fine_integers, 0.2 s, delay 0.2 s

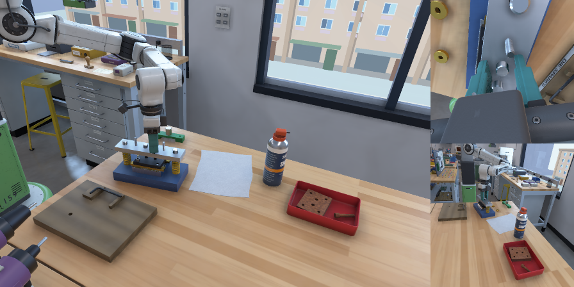R 778 44 128, 0 0 -100, 52 -85 0, 32. Base. Camera 1278 -690 667, -31 80 -51, 92 38 4
77781,4384,12804,30248,8459,-49,3240,0,0,0

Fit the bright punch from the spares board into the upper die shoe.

77639,4544,14964,30236,8460,-60,4941,-13,-2,0
